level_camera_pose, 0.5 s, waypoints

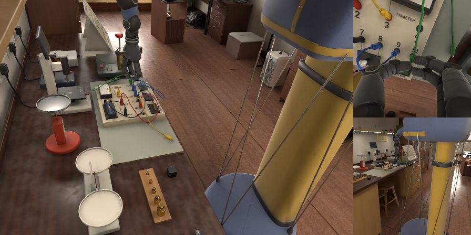R -164 593 1107, 0 100 -2, -58 1 81, 1, tips 0 -13 159, 15 11 161, -15 9 160. Base. Camera 1431, 5 59 81, 100 -9 0
R459648527500600498442501581001t500500500i500500500m500500500 B500500500

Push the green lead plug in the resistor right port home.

R459649526500600498442501581000t500504498i500498498m500496500
